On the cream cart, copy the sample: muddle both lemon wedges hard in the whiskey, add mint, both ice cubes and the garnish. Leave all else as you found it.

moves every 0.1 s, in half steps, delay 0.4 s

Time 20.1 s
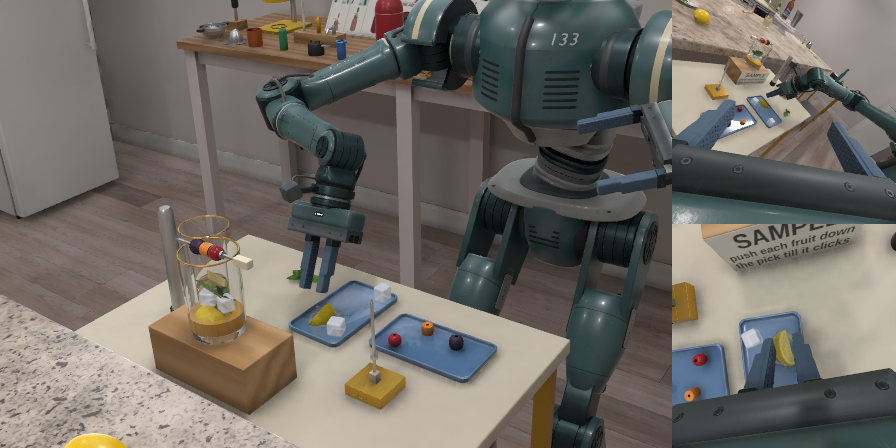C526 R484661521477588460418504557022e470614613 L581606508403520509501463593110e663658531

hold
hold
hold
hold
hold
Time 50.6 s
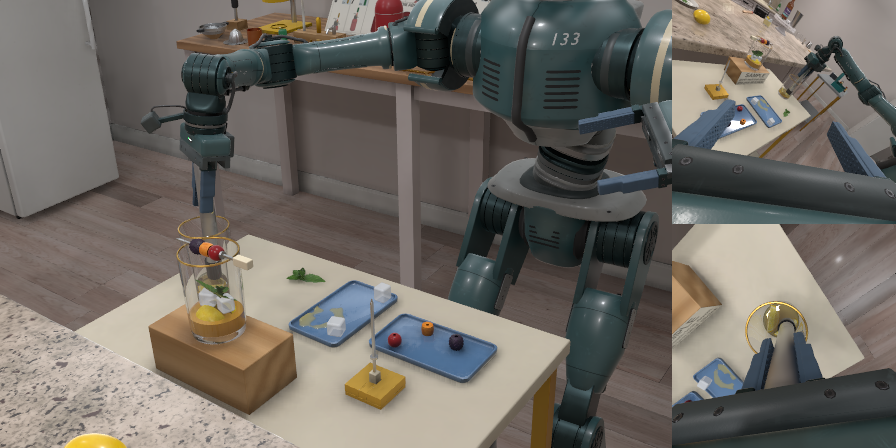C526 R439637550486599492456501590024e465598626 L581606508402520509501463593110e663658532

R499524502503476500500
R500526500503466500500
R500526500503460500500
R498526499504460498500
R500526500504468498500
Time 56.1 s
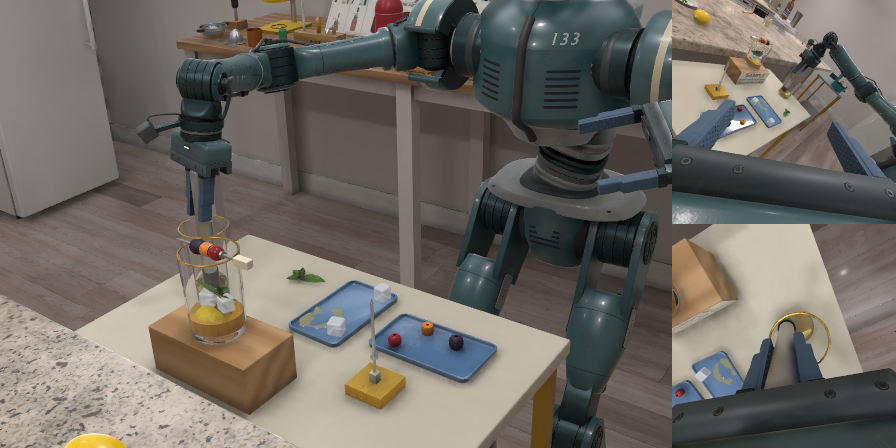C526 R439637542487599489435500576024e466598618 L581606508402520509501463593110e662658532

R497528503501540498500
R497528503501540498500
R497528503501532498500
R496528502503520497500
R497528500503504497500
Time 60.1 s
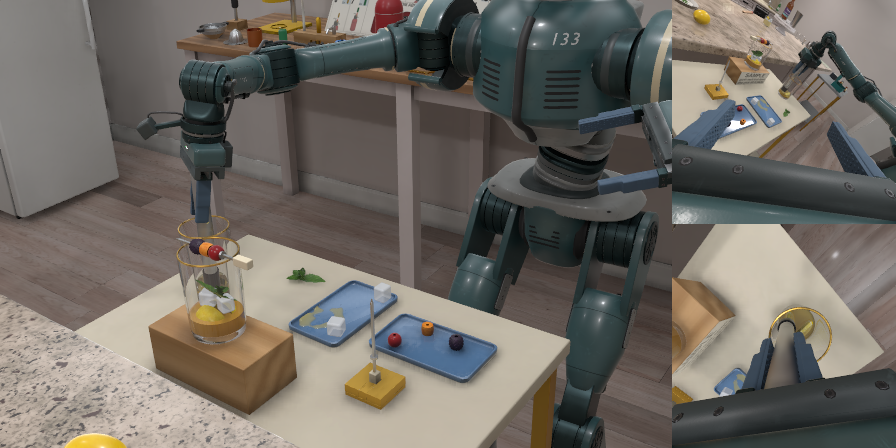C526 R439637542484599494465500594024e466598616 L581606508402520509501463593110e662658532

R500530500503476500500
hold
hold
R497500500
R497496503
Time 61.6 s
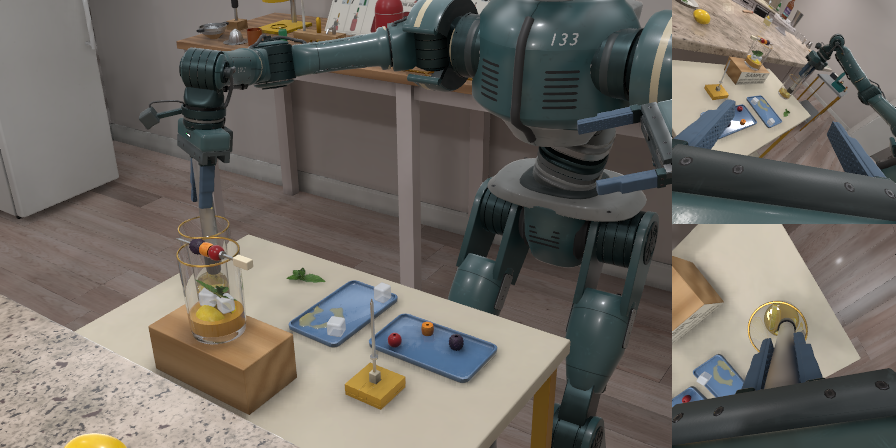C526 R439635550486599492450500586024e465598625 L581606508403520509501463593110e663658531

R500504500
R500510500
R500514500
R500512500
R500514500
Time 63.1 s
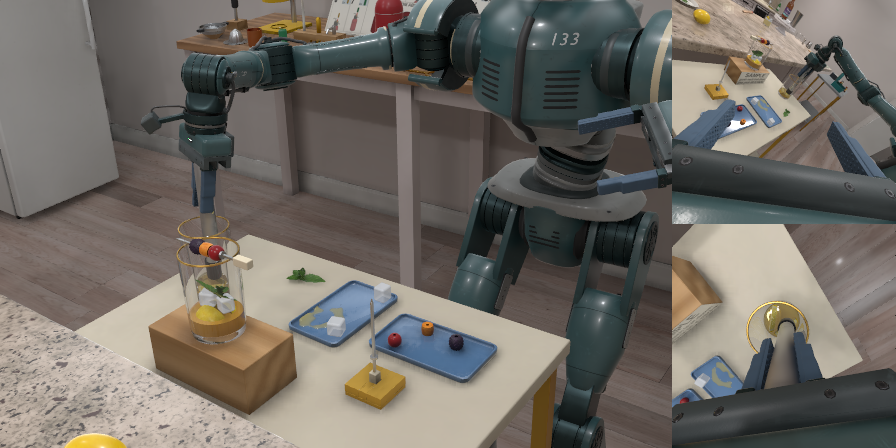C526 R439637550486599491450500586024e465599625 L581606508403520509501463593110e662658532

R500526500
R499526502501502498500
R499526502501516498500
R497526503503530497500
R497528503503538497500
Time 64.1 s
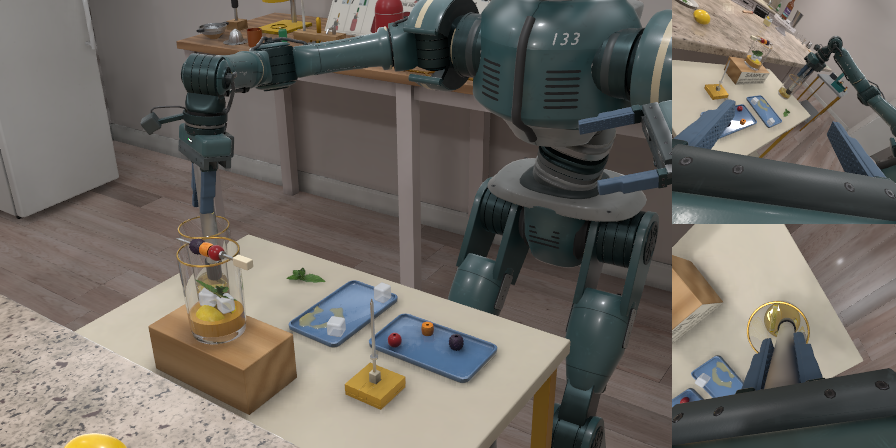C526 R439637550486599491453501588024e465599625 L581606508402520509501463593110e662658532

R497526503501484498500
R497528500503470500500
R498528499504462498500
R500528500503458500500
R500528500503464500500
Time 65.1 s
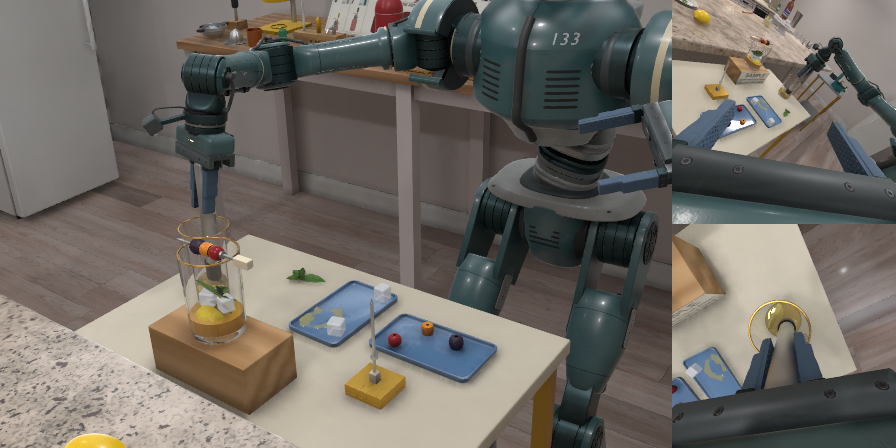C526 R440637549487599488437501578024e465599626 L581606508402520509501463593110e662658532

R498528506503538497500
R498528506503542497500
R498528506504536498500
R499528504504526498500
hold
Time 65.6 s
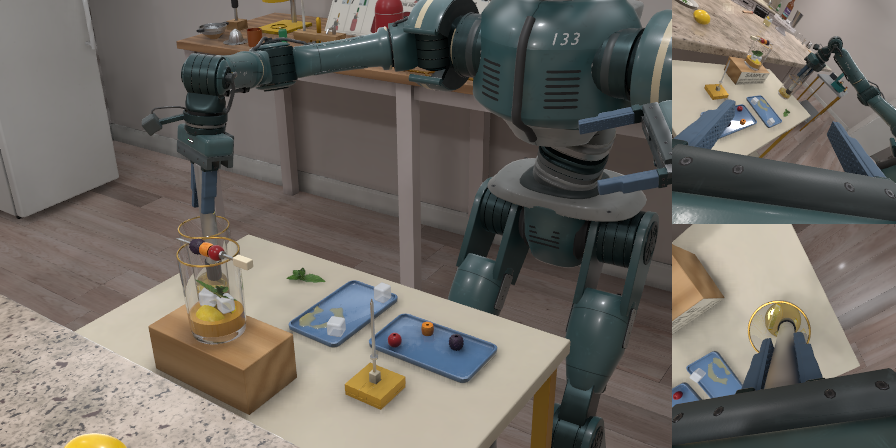C526 R440637550486599490446501584024e465599626 L581606508402520509501463593110e662658532

R497528503504498498500
R499528502504482498500
R499528502503470500500
R500528500503462500500
R500528500504460498500
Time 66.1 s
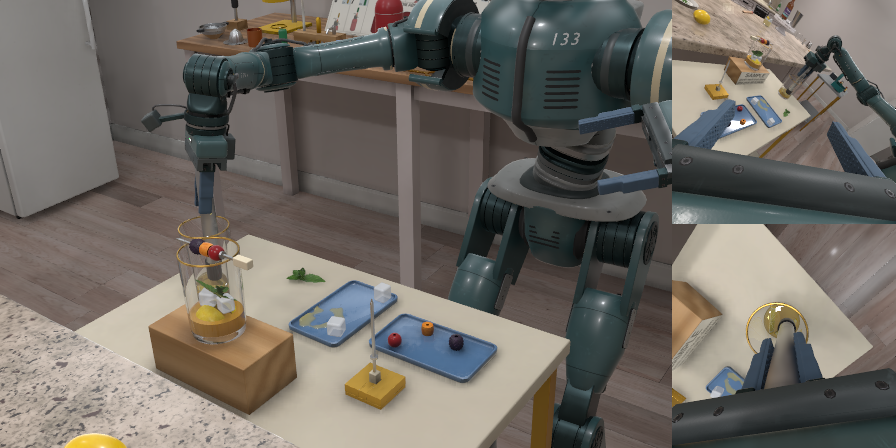C526 R439637550485599493466501594024e465599625 L581606508402520509501463593110e662658532

R500528500504464498500
R499528502504472498500
hold
R497528503504502498500
R497528503504518498500
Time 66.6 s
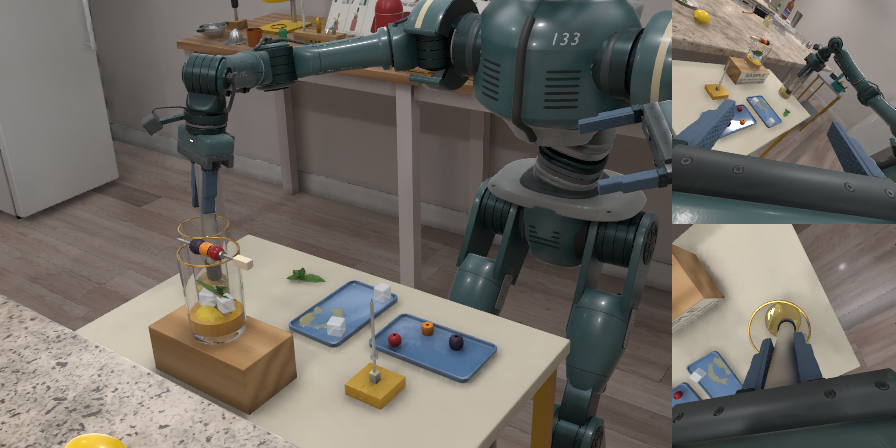C526 R440637549487599489441501581024e465599626 L581606508402520509501463593110e662658532

R498528506504532498500
R498528506504540498500
R498528506504540498500
R498528506504536498500
R496528505504526498500
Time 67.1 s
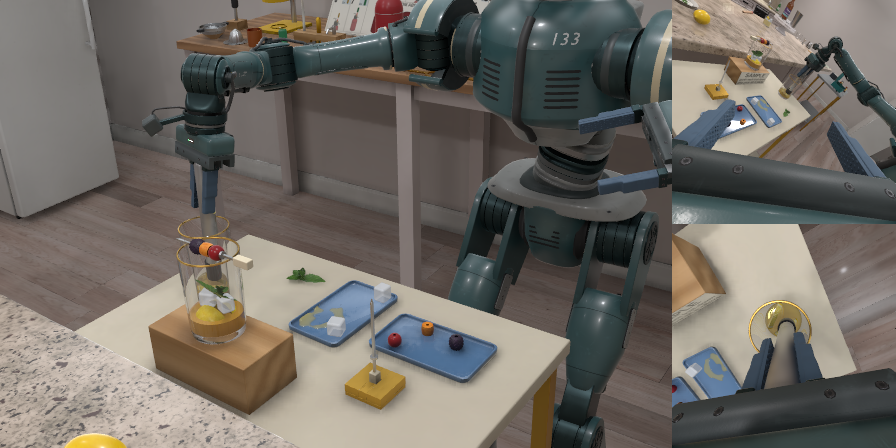C526 R440637549487599489441501580024e465599626 L581606508402520509501463593110e662658532

hold
R497528503504498498500
R499528502503484500500
R499528502503470500500
R499528502504470498500
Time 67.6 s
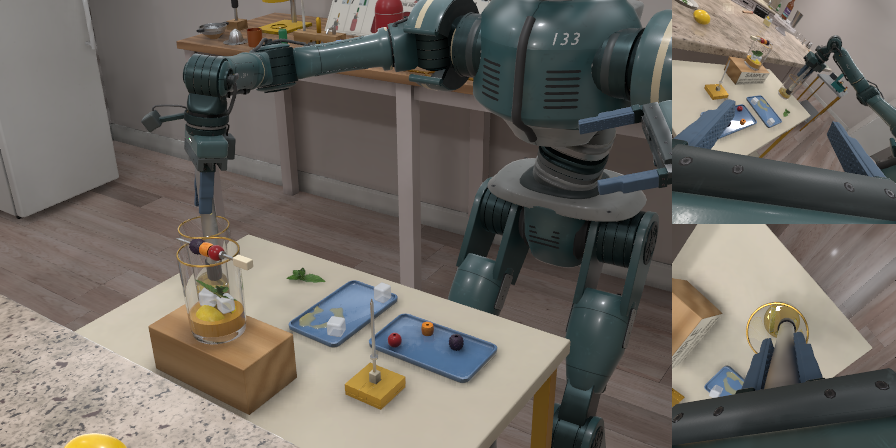C526 R439637550485599493466501594024e465599624 L581606508402520509501463593110e662658532

R499528502504484498500
hold
hold
R494492495
R490476490
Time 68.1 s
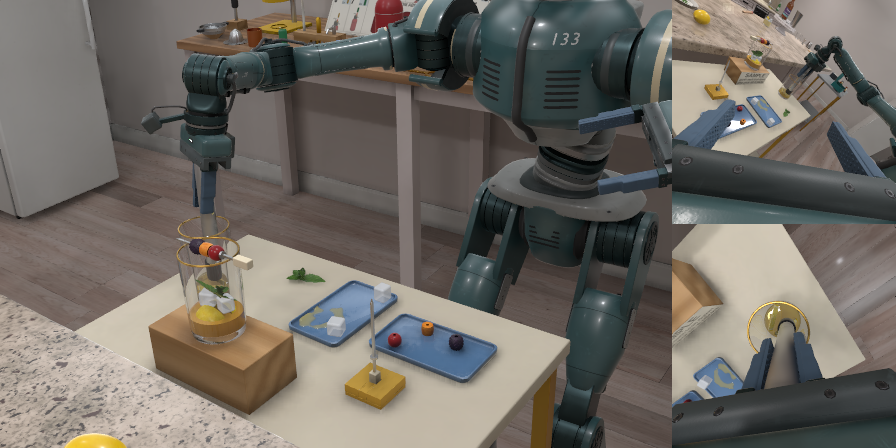C526 R440637550486599491450501587024e465599625 L581606508402520509501463593110e662658532

R491444485
R496416486
R496398492
R498396490e507444472
R491414467e515436450
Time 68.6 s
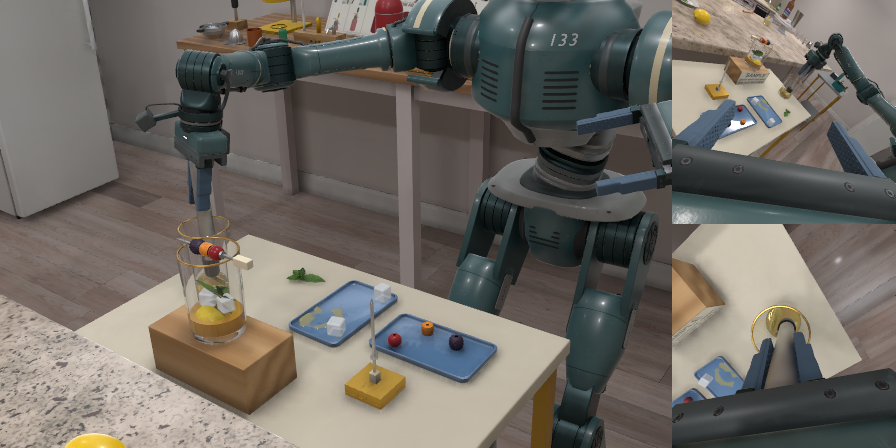C526 R438634548487599493450500586024e465598623 L581606507403520509501463593110e662658531

R485442436
R478484420
R473522416
R473560432
R477588453
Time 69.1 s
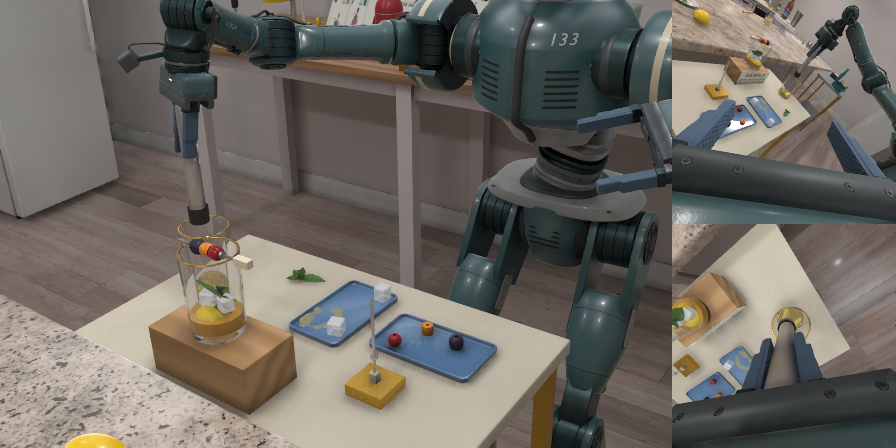C526 R436609542487599492450500586024e467585613 L581606508403520509501463593110e662658531

R481606476
R485612493
R490598502500500500500
R495578503
R499554502
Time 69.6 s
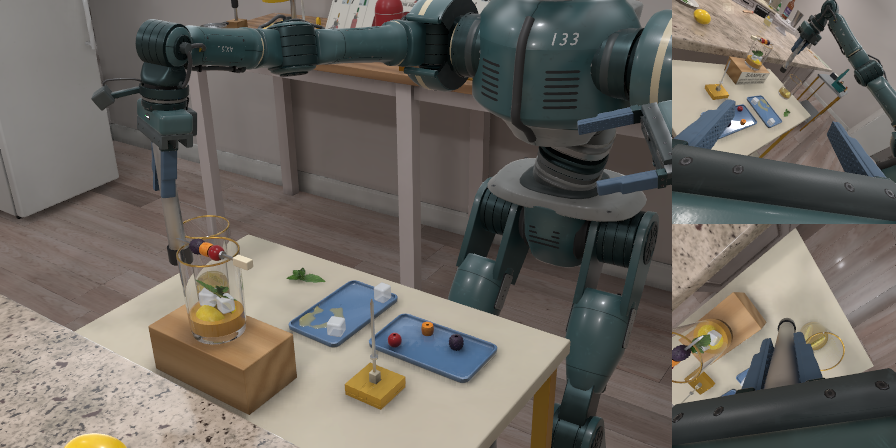C526 R430621524486599492450500586024e477582591 L581606508403520509501463593110e662658532

R502536501
R500526500
R500524500
R500518500
hold
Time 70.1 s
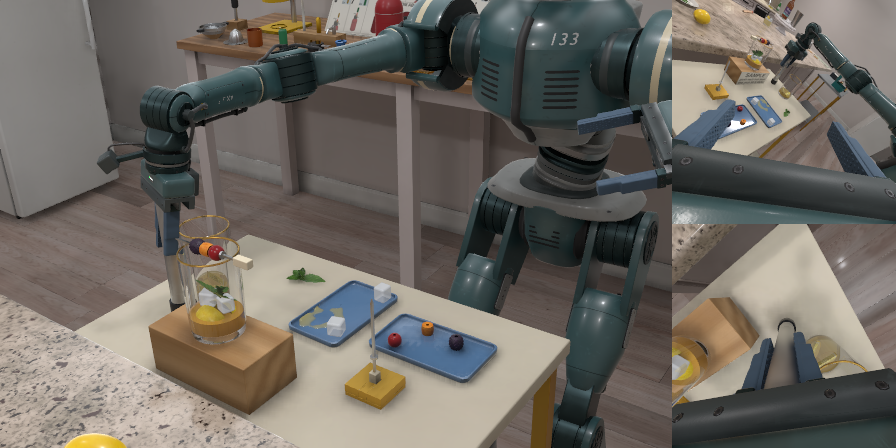C526 R428643524486599492450500586024e476594592 L581606508403520509501463593110e663658532

hold
R500508500
R500506500500500500524
hold
hold
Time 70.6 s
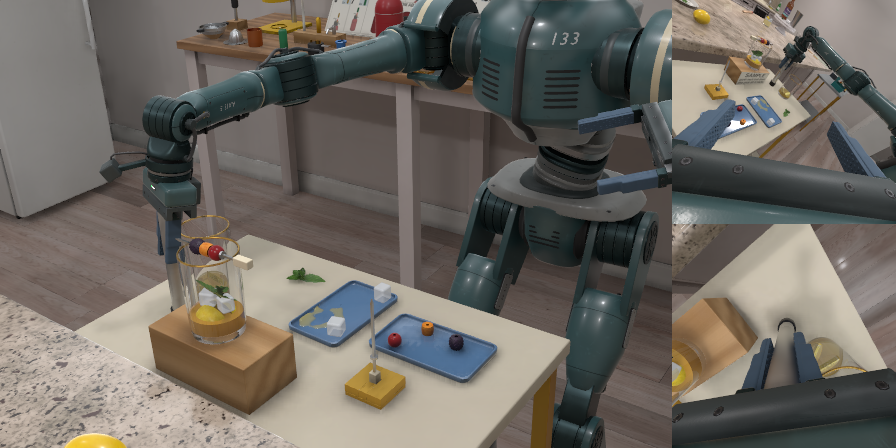C526 R428646524486599492450500586024e476596592 L581606508403520509501463593110e662658532

hold
hold
hold
hold
hold
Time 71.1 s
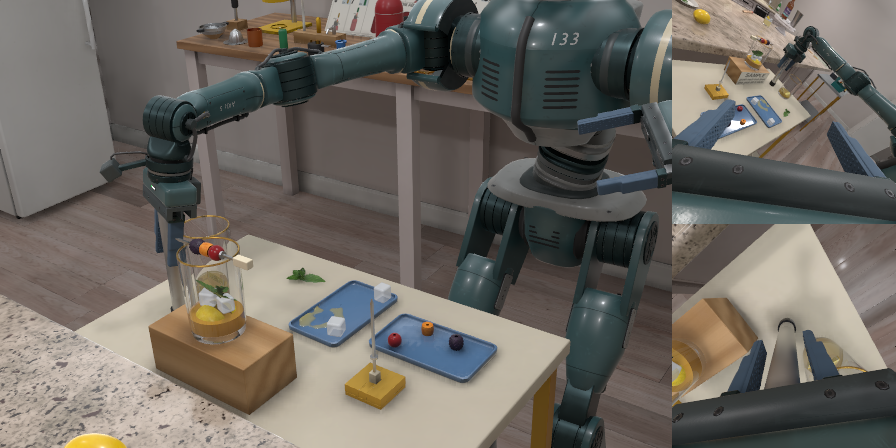C526 R428646524486599492450500586048e475596593 L581606508403520509501463593110e662658532

R504482501
R507452504
R511422506
R516410508500500500496
R530420514502506501500
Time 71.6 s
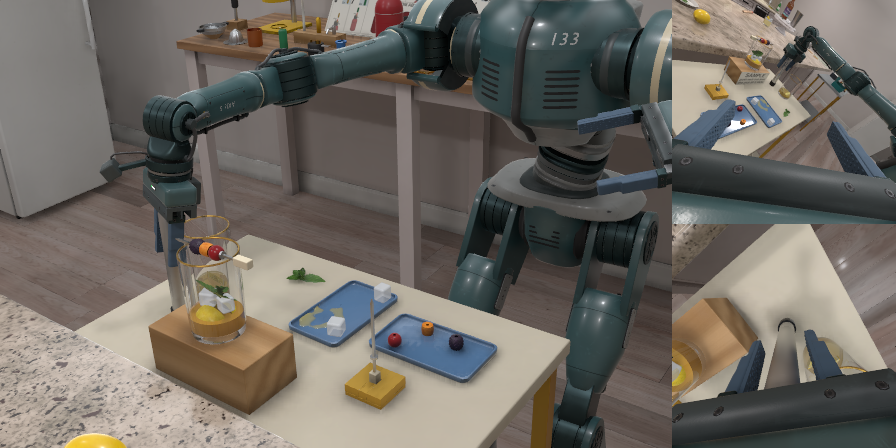C526 R429646525486599492450500586048e475596593 L581606508403520509501463593110e662658532

R546444520499514504500
R558490527498524509500
R567530534500532510500
R569554539500536513500
R568558540500538513500
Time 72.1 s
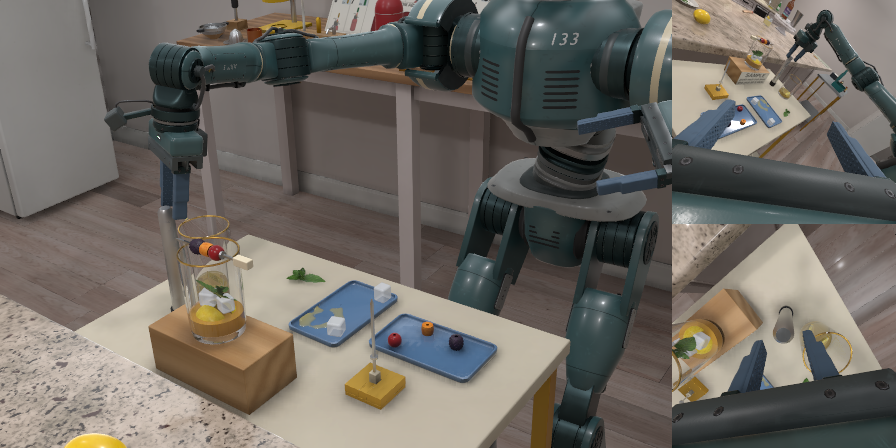C526 R434626527485599493452499588044e473588596 L581606508403520509501463593110e662658532

R564558539500538513500
R561560539498538512500
R560562541498536512500
R558562542500536513500
R556564546500538513500e502530507
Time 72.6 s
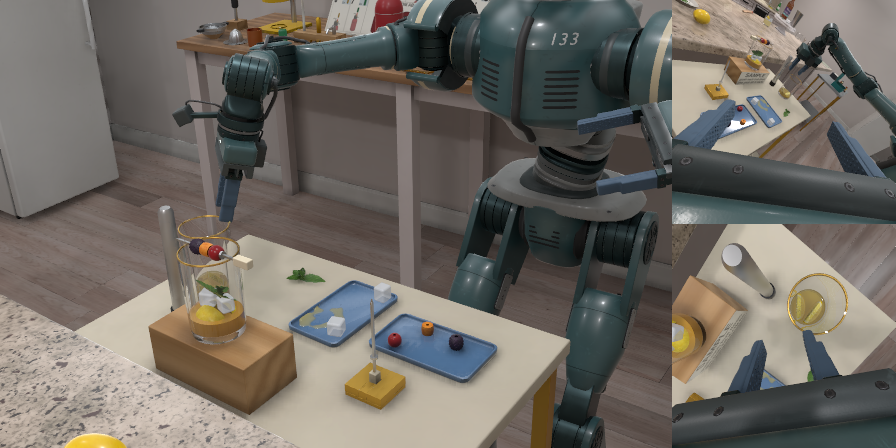C526 R452635537472596498481497598044e467595611 L581606508403520509501463593110e662658532

R554568547498536512500e501518508
R544562541498528512500e502516504
R528548528499520507500e502512501
R514530514500512503500e500504500
hold
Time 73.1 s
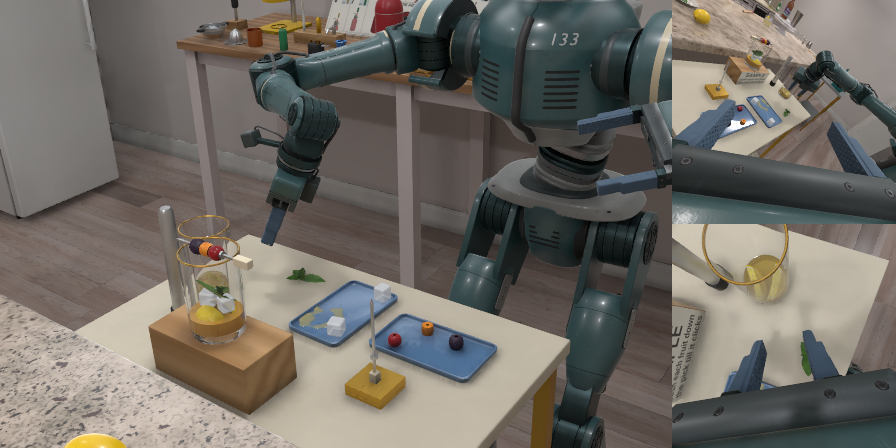C526 R468652549461592508516498599044e467603616 L581606508403520509501463593110e662658532

hold
hold
hold
hold
R502518504500502500500
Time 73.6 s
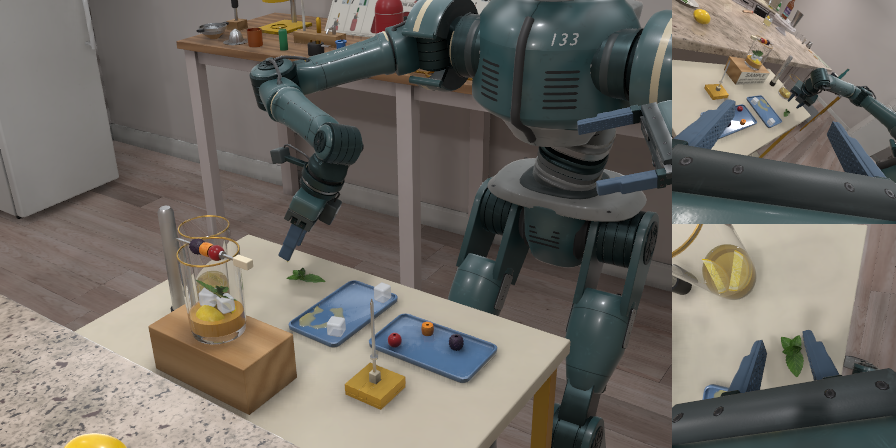C526 R473660555458590513529500596044e467605616 L581606508403520509501463593110e662658531

R502534507500504500500
R502542507500506500500
R502542504
R500538503500502500500
R500534503
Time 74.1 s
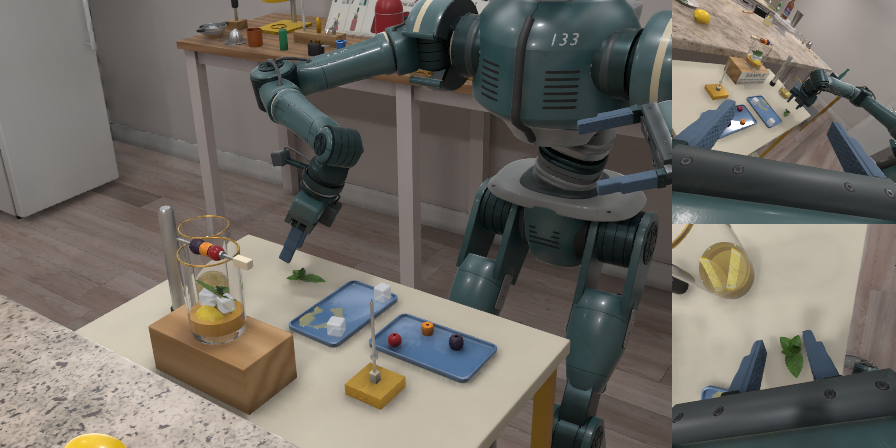C526 R473663555458590513530500595044e467606617 L581606508403520509501463593110e662658531

R500526500
R500520500
hold
hold
hold
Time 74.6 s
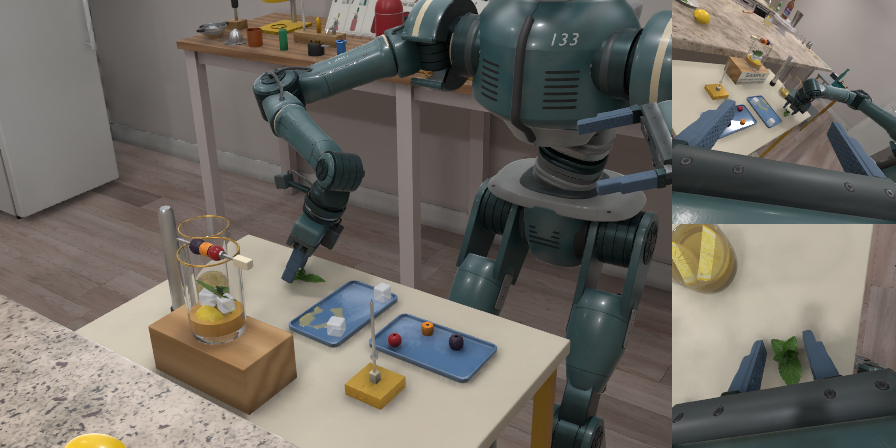C526 R474673556459590514532500595044e468611617 L581606508403520509501463593110e662658531

R500502500
R500498500500500500497
hold
hold
R500498500498500499497
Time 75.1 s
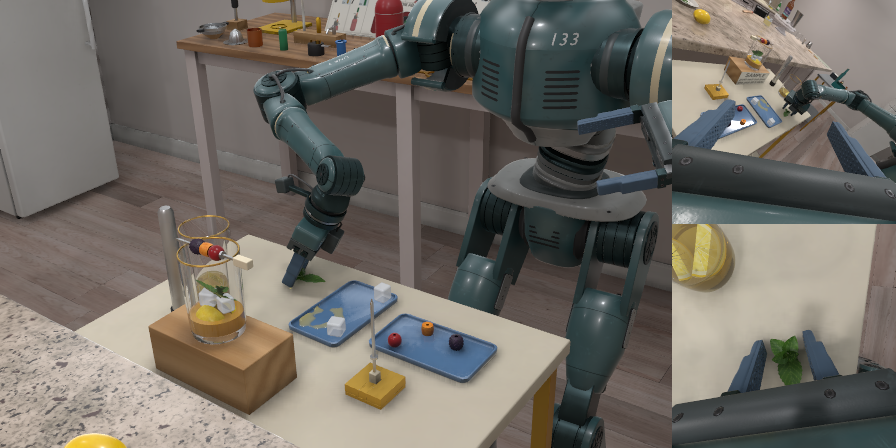C526 R474674556459590514532500595044e469612616 L581606508403520509501463593110e662658532

hold
R500500500500500500497
R500500500
R500500500500500500497
hold
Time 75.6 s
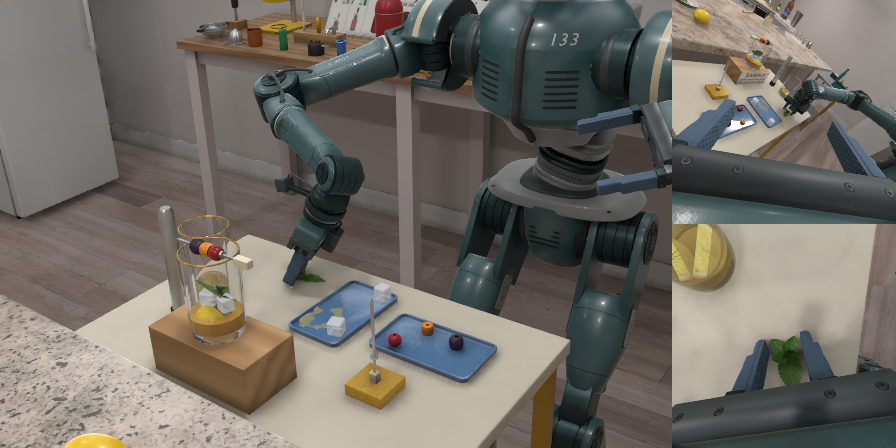C526 R474674556459590514532500595038e468611617 L581606508403520509501463593110e662658531

R500500500500500500497
hold
hold
hold
R500500500500500500497
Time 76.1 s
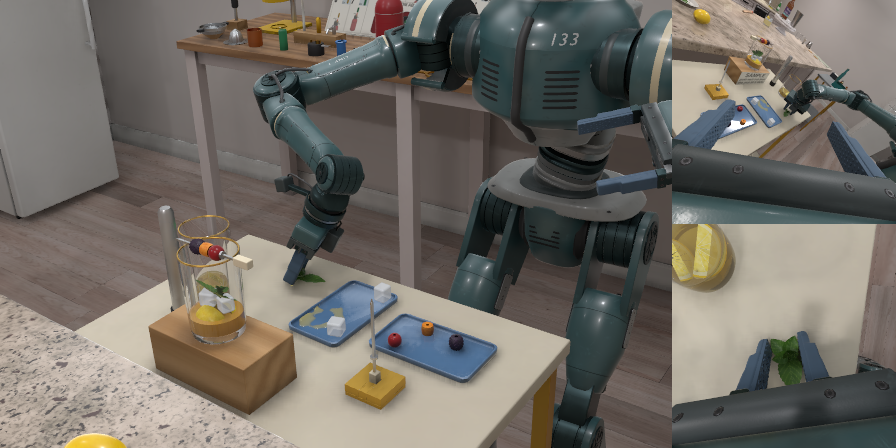C526 R474674556459590514532500595031e468611617 L581606508403520509501463593110e662658531

R500500500500500500496
R500500500500500500509
R499500502500500500497
hold
hold
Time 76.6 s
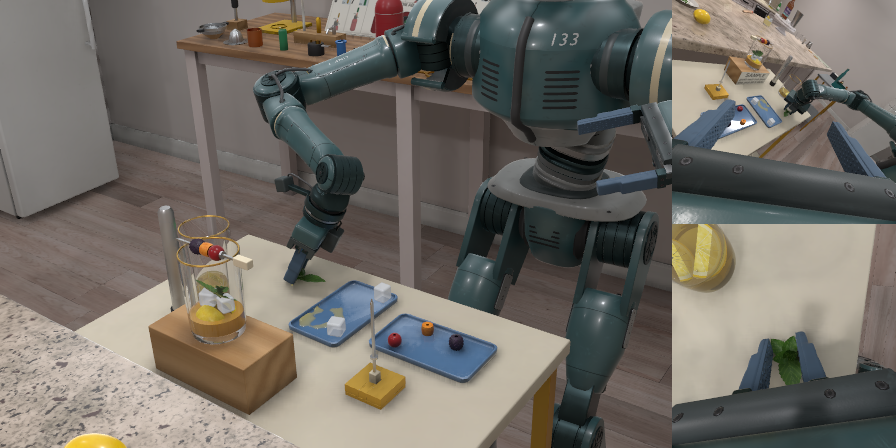C526 R474674556459590514532500595028e468611617 L581606508403520509501463593110e663658531

R500500500500500500496
R500500500500500500509
R500500500500500500497
R500500500500500500496
R500498500500500500509
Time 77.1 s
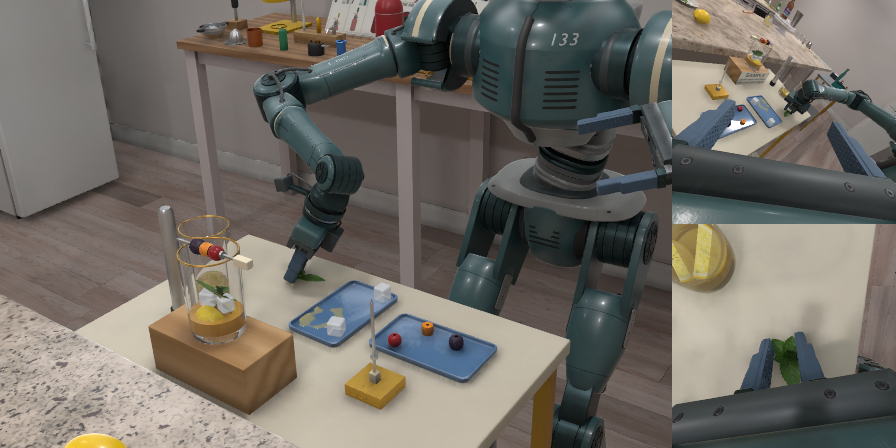C526 R474673556459590514532500595026e468611617 L581606508403520509501463593110e662658531

R500480500
R501460498498500499497
R501442498496502492509
R498430496493504484500
R492420494487506474500
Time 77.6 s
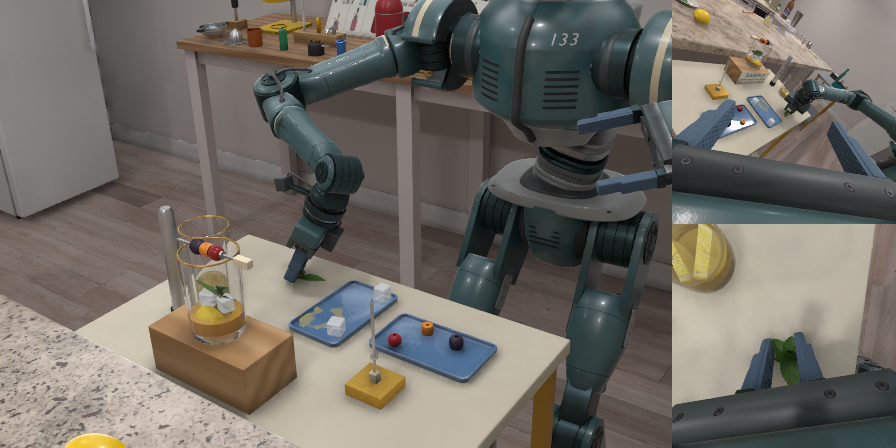C526 R474673556459590514532500595025e468611617 L581606508403520509501463593110e662658531

R483418489485508467500
R470424489485508465500
R462432487485506465500
R453442485482506465500
R445450486482508465500
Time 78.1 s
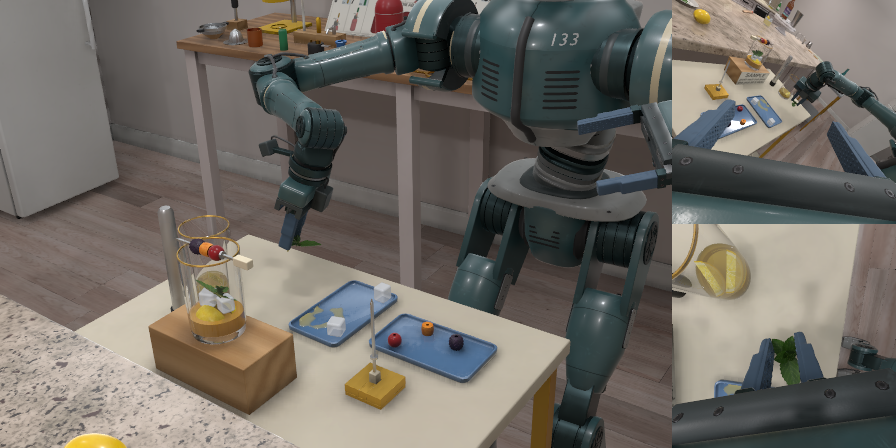C526 R472655555473596509536502593026e466605621 L581606508403520509501463593110e662658531

R439458486484508466500
R433466487484508466500
R428476487484508466500
R423484486484508469500
R436502489487506474500
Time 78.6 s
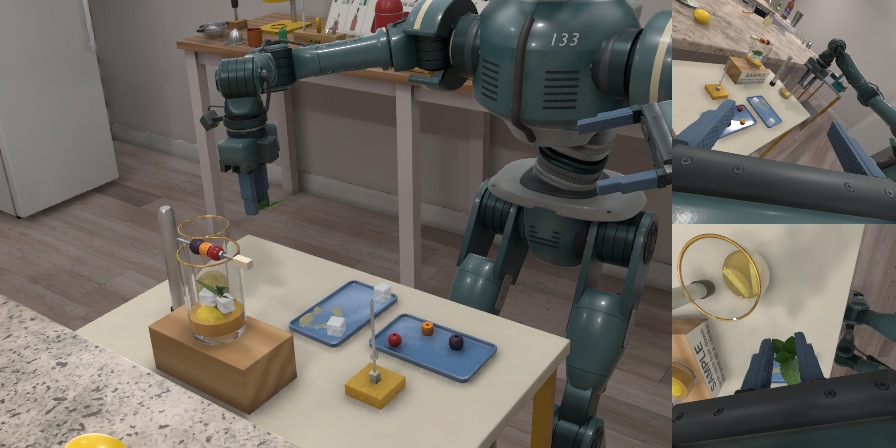C526 R460638551507600495543502590026e465600626 L581606508403520509501463593110e662658531

R455516495491504482500
R476514498496502492500
hold
hold
hold
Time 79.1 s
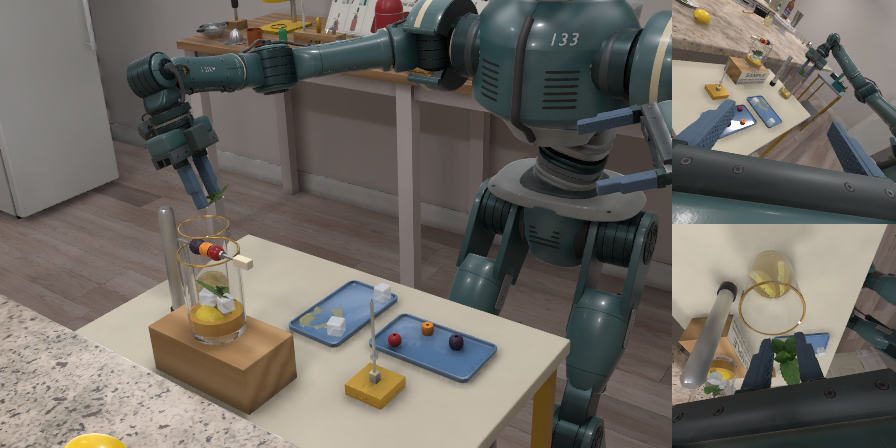C526 R442634547534592481549500587026e466598619 L581606508403520509501463593110e662658531

R500522497
R501544496
R503556497
R501556498
R500550500
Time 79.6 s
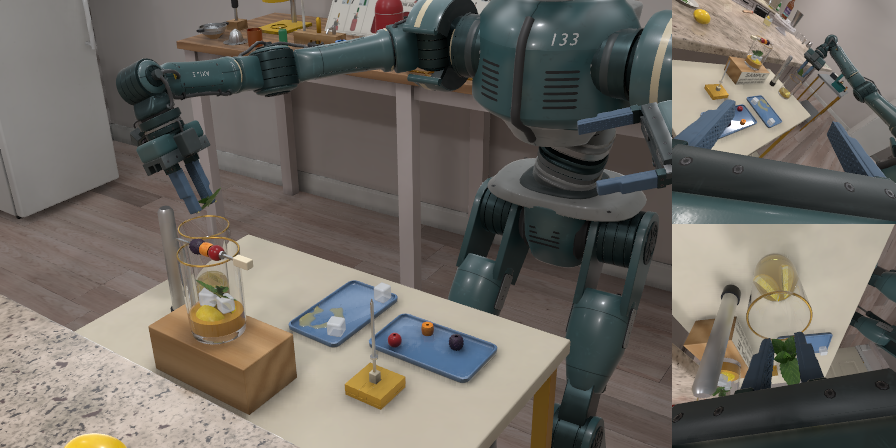C526 R440636547535591480549500587026e466598616 L581606508403520509501463593110e663658531

R500542500500500500511
R500524500
R500508500
hold
hold
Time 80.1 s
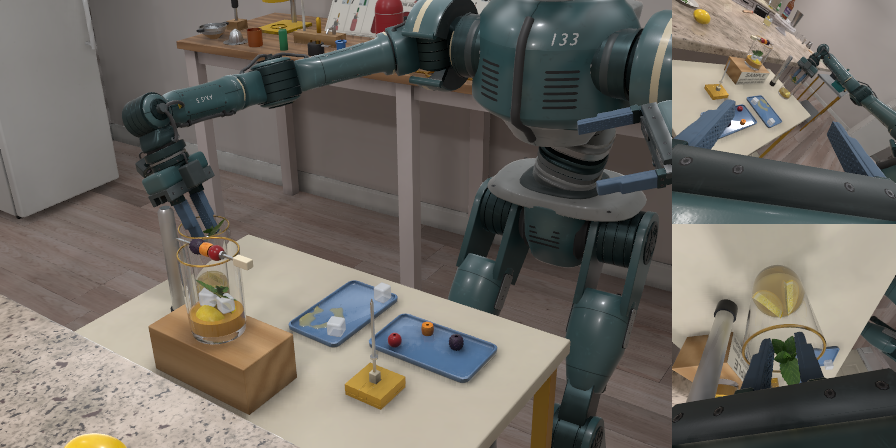C526 R440650546536591480549500587026e467604616 L581606508403520509501463593110e663658531

hold
hold
R500476500
R500448500
R504428498499496504500
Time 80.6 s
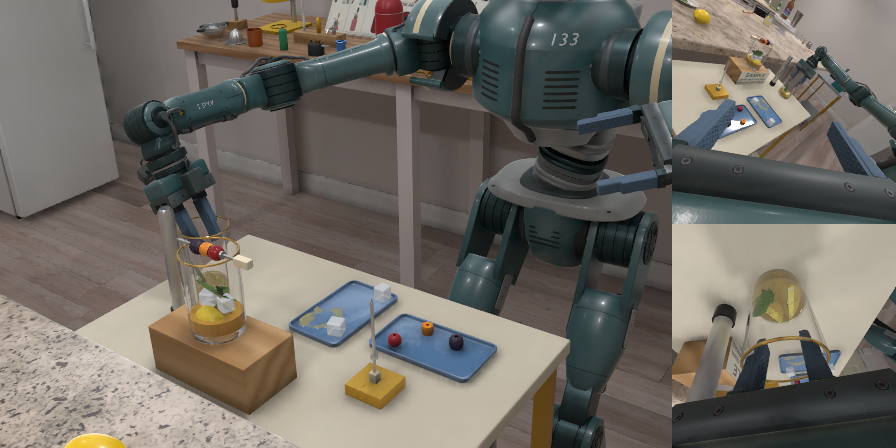C526 R440652546536591480549500587037e467605616 L581606508403520509501463593110e663658531

R509428495498488509500
R524446489494478513500
R541472482493472518500
R547492477494468521500
R546500475494468521500
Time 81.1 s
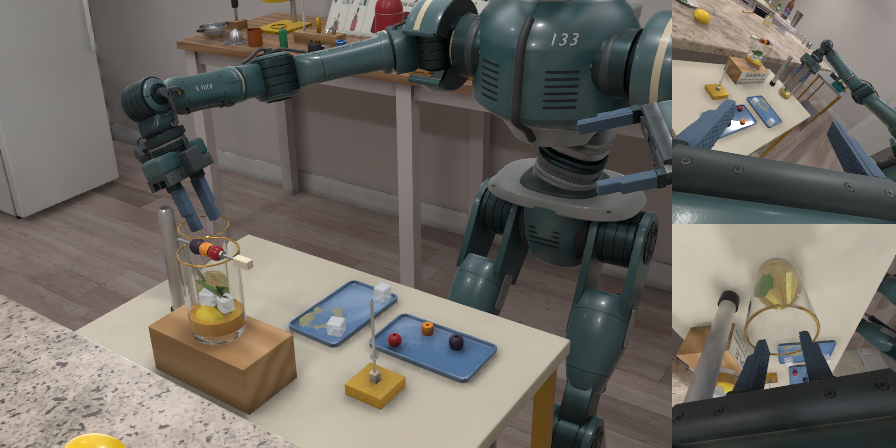C526 R441640546534592480547502588037e467601617 L581606508403520509501463593110e662658531

R543506476494468521500
R543508476492466519500
R542510475492468519500
R540510476494468521500
R537512476494468521500e501500496
